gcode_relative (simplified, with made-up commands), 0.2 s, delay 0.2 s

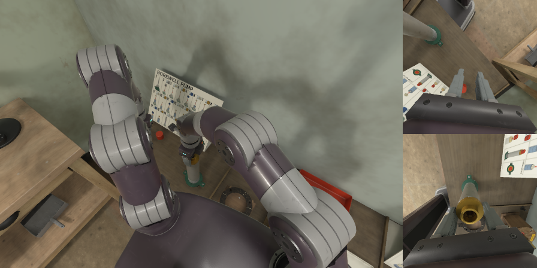R 308 208 252, 0 0 -100, 100 -7 0, 58. L 307 437 248, -14 -7 -99, -42 91 -1, 29. Base. Head 24 56. Camera 6 33 936, 51 23 -83, 41 -91 0

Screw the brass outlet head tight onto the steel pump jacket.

T1 G91 G1 X0.0 Y0.0 Z0.0 A0.0 B0.0 C-0.3 S69.8
